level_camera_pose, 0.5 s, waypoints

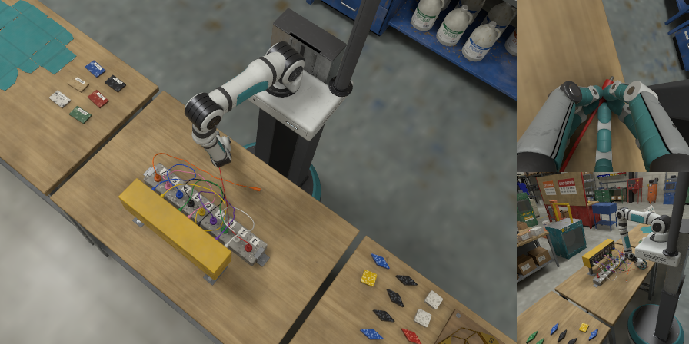R -72 1947 1062, -9 72 69, 97 21 -9, 10, tips 0 -13 146, 13 -4 145, 8 10 146, -5 11 145, -11 -6 145. Base. Camera 1965, 5 90 42, 100 -6 0
R482987516491572569597521491010t500500500i500500500m500500500r500500500l500500500 B500500500

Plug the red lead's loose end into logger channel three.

R482982516491572569597521491007t500502499i497501499m497498499r500496500l502503500
